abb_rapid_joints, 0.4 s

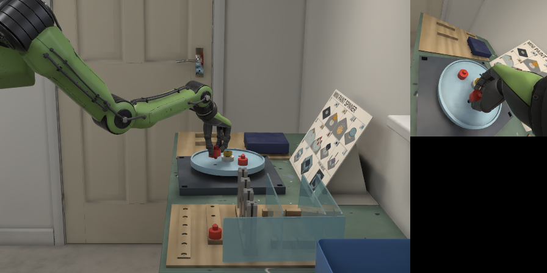R joints 39 -8 61 -63 -10, 687 -63 113, 1 0 -100, 97 23 1, 25, tips 15 27 125, 24 67 125, 6 67 125, -10 43 56. Torso joints 770. Base. Camera -360 -1423 627, 57 78 -27, 81 -59 1
MoveAbsJ [38.8,-7.9,60.7,-62.9,-10.4], vmax, fine, tool0;
g_MoveTo 25.4;
Set_thumb [15.0,26.9,124.6];
Set_index [23.9,67.2,125.0];
Set_middle [5.9,67.4,124.8];
Set_ring [-10.3,42.7,56.5];
Set_torso [769.5];
Set_base [0.0,0.0,0.0];

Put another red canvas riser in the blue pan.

MoveAbsJ [38.0,-7.5,57.7,-58.6,-8.7], vmax, fine, tool0;
g_MoveTo 10.5;
Set_thumb [15.4,35.2,122.9];
Set_index [23.4,63.6,124.2];
Set_middle [5.8,63.5,123.4];
Set_ring [-10.3,42.7,56.4];
